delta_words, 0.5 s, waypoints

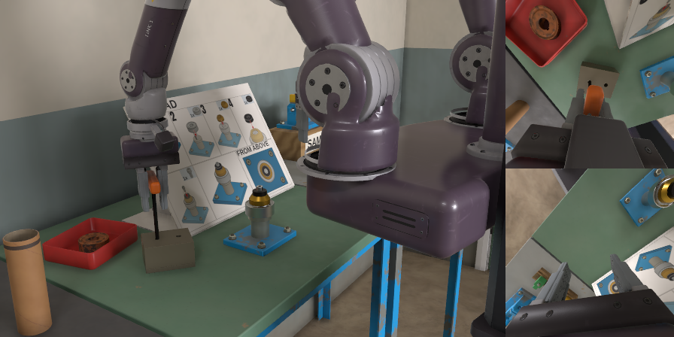R 143 272 1166, 1 100 -1, -93 1 -37, 70. L -184 333 914, 1 100 0, 96 -1 29, 22. Base. Camera 456, -1 29 96, 100 2 0

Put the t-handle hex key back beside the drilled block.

L right 1 down 20 near 2 tipaway 0 close 9 B500500500
